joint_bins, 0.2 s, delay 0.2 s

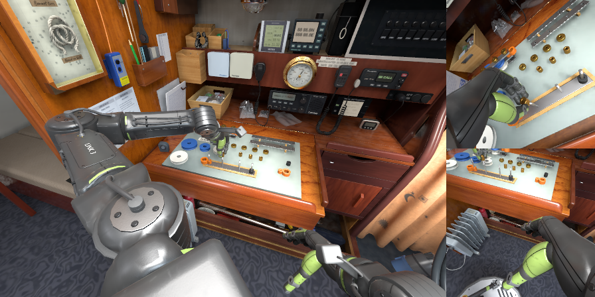R joints 23 -7 -44 119 -147 101 -145, 281 141 64, -42 30 -86, 73 67 -12, 96, tips 15 -12 123, 21 106 124, 4 106 125, -13 107 122, -28 104 102. L joints 89 109 -95 123 54 -66 63, 329 536 85, 0 0 -100, -75 -66 0, 5, tips 14 -36 124, 24 -59 125, 6 -54 124, -10 -43 56, -22 -41 51. Torso joints 350. Base. Head 59 38. Camera 64 78 530, 40 67 -62, 86 -51 0

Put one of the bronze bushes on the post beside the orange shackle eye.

128 128 128 128 128 128 128 255 128 128 128 128 128 128 128 128 128 128 128 128 128 128 128 127 128 126 128 126 130 129 0 128 128 128 128 128 128 128 128 128 128 128 128 128 128 128 128 128 128 128 128 128
